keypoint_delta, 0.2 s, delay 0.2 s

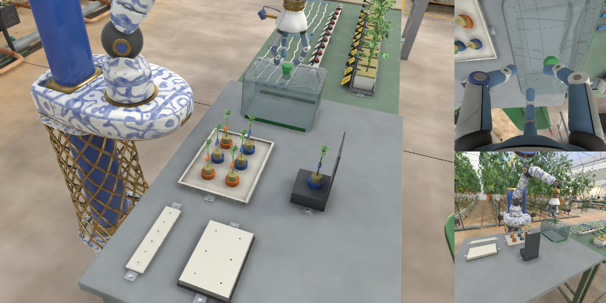R 192 496 1028, -1 100 -1, 83 1 56, 50, tips 0 -33 147, 28 16 147, -28 17 147. Base. Camera 719, 2 65 76, 100 -3 0

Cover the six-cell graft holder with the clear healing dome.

R518503538498500500506498504t500500500i500500500m500500500 B500500500
